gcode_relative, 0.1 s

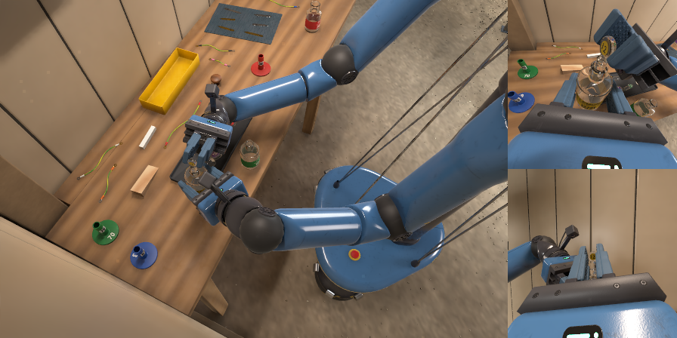R 589 207 234, 7 88 47, 97 -17 16, 17. L 598 215 153, 68 -60 -42, -66 -75 -1, 52. Base. Camera 431 532 801, 6 -48 -88, -100 -9 -2

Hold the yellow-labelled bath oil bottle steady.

T1 G91 G1 X-0.5 Y0.0 Z-2.9 A0.0 B0.0 C0.0 S0.0
T2 G91 G1 X0.0 Y0.0 Z0.0 A0.0 B0.0 C0.0 S42.9
